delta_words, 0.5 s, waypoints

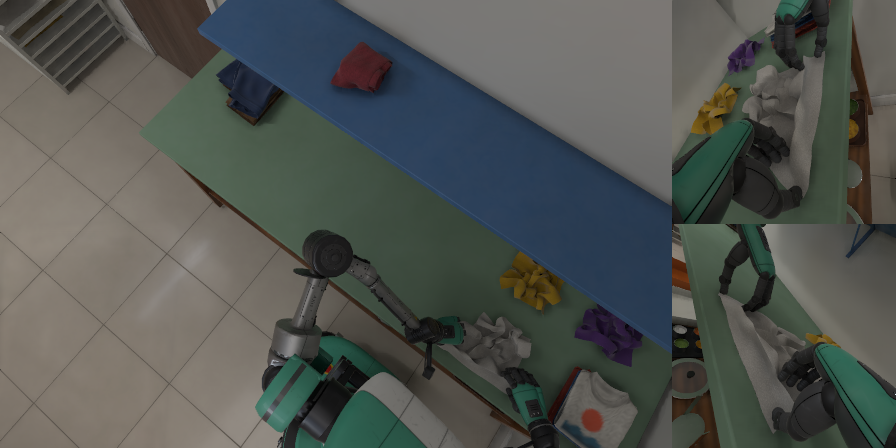R 486 1199 -141, -4 96 29, -15 -29 95, 33, tips 10 26 123, 21 74 126, 4 74 125, -13 75 121, -28 77 109. L 315 1204 -11, 1 100 -1, -100 1 0, 39, tips 16 -20 124, 21 -74 125, 4 -74 125, -13 -75 121, -28 -77 109. Base. Camera 1219, 0 96 27, 100 0 0

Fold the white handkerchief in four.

R left 11 down 8 near 6 tipnear 12 tipright 1 open 24t513476501i500500500m500500500l500500500 L right 2 down 2 tipaway 0 close 3t500497500i500500501m500500500r500500500l500500500 B500500500
